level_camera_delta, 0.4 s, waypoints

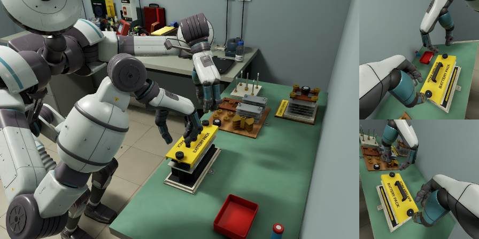R -28 480 647, -1 100 0, 99 1 14, 32, tips 21 31 153, 34 84 155, 9 84 155. L 65 472 820, 0 100 1, -40 0 92, 32, tips 21 -31 153, 33 -84 155, 9 -84 154. Base. Camera 674, -3 54 84, 100 5 0

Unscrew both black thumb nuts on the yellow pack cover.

R500506501500541499500t500500500i500501500m500500500 L501507501500541500501t500500500i500499500m500499500 B500500501
